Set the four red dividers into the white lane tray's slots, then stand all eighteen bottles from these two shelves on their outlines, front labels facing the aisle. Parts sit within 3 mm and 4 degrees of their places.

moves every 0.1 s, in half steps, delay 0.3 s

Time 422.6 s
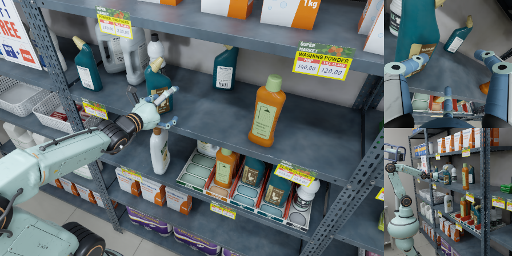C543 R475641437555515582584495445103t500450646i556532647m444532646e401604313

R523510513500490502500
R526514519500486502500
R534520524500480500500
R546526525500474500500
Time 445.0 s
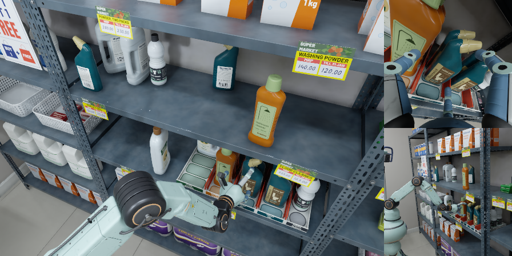C543 R545722418549525583587488452116t500434647i557533647m443533646e465640343

R445468506485490468500
R445470506485490468500
R445470506484492466500
R445470506484492466500
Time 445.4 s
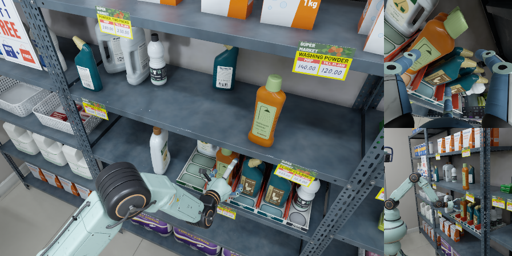C543 R531714419549523584583460462116t500434647i557533647m443533646e457631343

R447470506485492468500
R447470506485492468500
R447468506485492468500
R445468506485492468500
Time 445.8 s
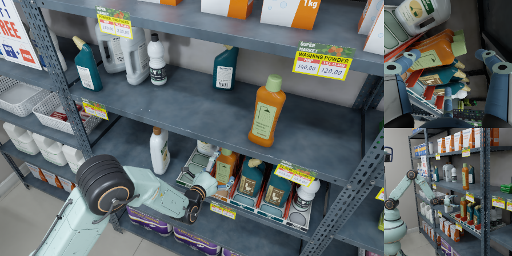C543 R519707420549520585572436473116t500434647i557533647m443533646e448624342

R445470506486494466500
R447470506485494468500
R447470506483492468500
R447470506483494468500
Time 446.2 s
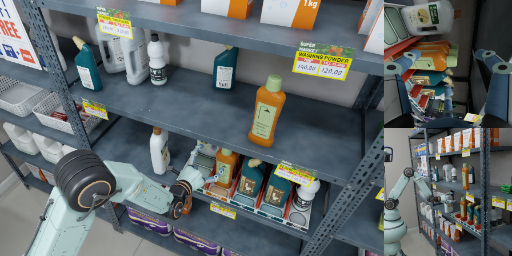C543 R507700422549518585555417485116t500434647i557533647m443533646e439617341

R445468508485494468500
R445466510486494466500
R447466510486494466500
R447466510485494468500
